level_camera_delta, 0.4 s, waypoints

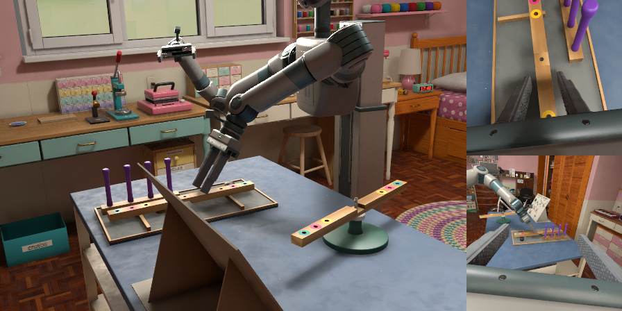R -238 176 1972, 10 10 -99, -99 5 -9, 128. L -113 487 1298, -51 82 -25, -44 0 90, 48. Base. Camera 548, -1 29 96, 100 4 0

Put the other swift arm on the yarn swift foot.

R500500500500500500500 L486522492500500500500 B500500500
